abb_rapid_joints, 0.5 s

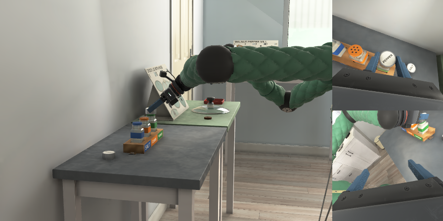R joints 49 39 -36 120 -76 73 -4, 650 -47 1006, -9 87 -49, 91 -13 -39, 110. L joints 93 46 -101 111 -144 79 93, 877 222 889, 74 24 -63, 31 -95 0, 44. Torso joints 547. Camera 112 1831 1188, 39 -90 -17, -92 -40 -1
T_ROB_R: MoveAbsJ [49.2,39.2,-35.7,119.6,-75.8,72.6,-4.3], vmax, fine, tool0;
T_ROB_R: g_MoveTo 110.0;
T_ROB_L: MoveAbsJ [92.8,45.6,-101.3,111.0,-143.9,79.0,93.3], vmax, fine, tool0;
T_ROB_L: g_MoveTo 43.9;
Set_torso [546.9];

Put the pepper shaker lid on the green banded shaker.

T_ROB_R: MoveAbsJ [49.0,39.2,-35.7,119.6,-75.8,72.6,-4.4], vmax, fine, tool0;
T_ROB_L: MoveAbsJ [91.8,45.4,-101.8,110.6,-145.2,78.5,94.1], vmax, fine, tool0;
T_ROB_L: g_MoveTo 34.2;
Set_torso [548.3];
